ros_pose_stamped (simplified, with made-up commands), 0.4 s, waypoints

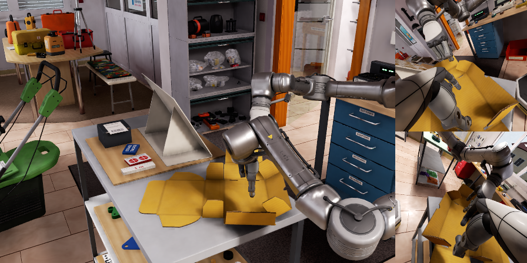R 611 -125 125, 2 -1 -100, 12 99 -1, 13, tips 16 30 122, 18 72 124, 7 47 79, -11 44 71. L 636 37 85, -14 -1 -99, 0 100 -1, 46, tips 12 -8 133, 16 -95 135, 7 -47 80, -11 -43 71. Base. Camera 664 1046 692, 13 -91 -39, -99 -13 -2
right_pose: {position: {x: 0.6105, y: -0.1250, z: 0.1247}, orientation: {x: 0.061, y: 0.998, z: -0.003, w: 0.011}}
right_gripper: {position: 0.0131}
right_thumb: {thumb_x: 0.0163, thumb_y: 0.0301, thumb_z: 0.1223}
right_index: {index_x: 0.0177, index_y: 0.0718, index_z: 0.1237}
right_middle: {middle_x: 0.0072, middle_y: 0.0469, middle_z: 0.0793}
right_ring: {ring_x: -0.0107, ring_y: 0.0436, ring_z: 0.0709}
left_pose: {position: {x: 0.6360, y: 0.0365, z: 0.0854}, orientation: {x: -0.002, y: -0.998, z: 0.007, w: 0.068}}
left_gripper: {position: 0.0461}
left_thumb: {thumb_x: 0.0118, thumb_y: -0.0085, thumb_z: 0.1328}
left_index: {index_x: 0.0162, index_y: -0.0947, index_z: 0.1347}
left_middle: {middle_x: 0.0068, middle_y: -0.0468, middle_z: 0.0800}
left_ring: {ring_x: -0.0109, ring_y: -0.0431, ring_z: 0.0711}
base: {forward: 0.0000, left: 0.0000, turn_left: 0.000}

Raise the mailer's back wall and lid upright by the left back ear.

right_pose: {position: {x: 0.6238, y: -0.1073, z: 0.1180}, orientation: {x: 0.111, y: 0.994, z: -0.002, w: 0.024}}
right_gripper: {position: 0.0180}
right_thumb: {thumb_x: 0.0158, thumb_y: 0.0265, thumb_z: 0.1223}
right_index: {index_x: 0.0169, index_y: 0.0760, index_z: 0.1237}
right_middle: {middle_x: 0.0071, middle_y: 0.0469, middle_z: 0.0801}
right_ring: {ring_x: -0.0108, ring_y: 0.0441, ring_z: 0.0704}
left_pose: {position: {x: 0.6610, y: 0.0542, z: 0.1028}, orientation: {x: 0.011, y: -0.999, z: 0.005, w: 0.052}}
left_gripper: {position: 0.0259}
left_thumb: {thumb_x: 0.0134, thumb_y: -0.0190, thumb_z: 0.1286}
left_index: {index_x: 0.0167, index_y: -0.0830, index_z: 0.1307}
left_middle: {middle_x: 0.0069, middle_y: -0.0468, middle_z: 0.0790}
left_ring: {ring_x: -0.0110, ring_y: -0.0436, ring_z: 0.0702}
